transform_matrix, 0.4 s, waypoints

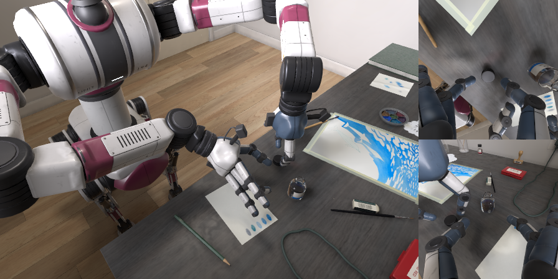R 730 131 800, 72 52 -46, 62 -78 8, 68, tips 0 -44 145, 23 102 129, 0 42 146, -23 99 133. L 701 231 781, 0 0 -100, 77 -63 0, 46, tips 0 32 145, 23 -102 129, 0 -31 147, -23 -102 129. Camera 943 -201 1296, -56 44 -70, 65 76 -4
right matrix: 0.319 0.616 0.721 0.730 0.342 -0.784 0.518 0.131 0.884 0.081 -0.461 0.800; gripper: 0.068; thumb: 0.000 -0.044 0.145; index: 0.023 0.102 0.129; middle: 0.000 0.042 0.146; ring: -0.023 0.099 0.133
left matrix: 0.634 0.773 -0.003 0.701 0.773 -0.634 0.003 0.231 0.000 -0.004 -1.000 0.781; gripper: 0.046; thumb: 0.000 0.032 0.145; index: 0.023 -0.102 0.129; middle: 0.000 -0.031 0.147; ring: -0.023 -0.102 0.129

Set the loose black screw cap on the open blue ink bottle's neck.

right gripper: 0.069; middle: 0.000 0.043 0.146; ring: -0.023 0.103 0.128
left matrix: 0.634 0.773 -0.001 0.702 0.773 -0.634 0.003 0.231 0.001 -0.003 -1.000 0.760; gripper: 0.035; thumb: 0.000 0.029 0.144; middle: 0.000 -0.026 0.146
